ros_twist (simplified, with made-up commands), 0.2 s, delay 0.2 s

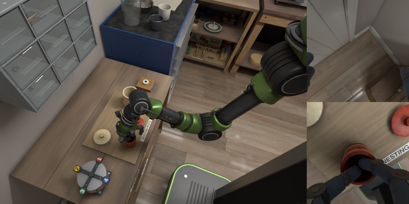R 505 -21 823, -3 -5 -100, -46 -88 6, 18, tips 0 -4 143, 12 10 147, -12 52 147. L 492 645 856, 28 28 -92, 78 -63 4, 126, tips 0 75 145, 12 -74 147, -12 -74 147. Camera 323 274 1572, 17 -57 -81, -93 -37 6

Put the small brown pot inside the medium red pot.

right_twist: {linear: {x: 0.000, y: 0.000, z: 0.000}, angular: {x: 0.00, y: 0.00, z: 0.00}}
right_gripper: {position: 0.020}
right_thumb: {thumb_x: 0.000, thumb_y: 0.000, thumb_z: 0.000}
right_index: {index_x: 0.000, index_y: 0.000, index_z: 0.000}
right_middle: {middle_x: 0.000, middle_y: 0.000, middle_z: 0.000}
left_twist: {linear: {x: 0.000, y: 0.000, z: 0.000}, angular: {x: 0.00, y: 0.00, z: 0.00}}
left_gripper: {position: 0.126}
left_thumb: {thumb_x: 0.000, thumb_y: 0.000, thumb_z: 0.000}
left_index: {index_x: 0.000, index_y: 0.000, index_z: 0.000}
left_middle: {middle_x: 0.000, middle_y: 0.000, middle_z: 0.000}
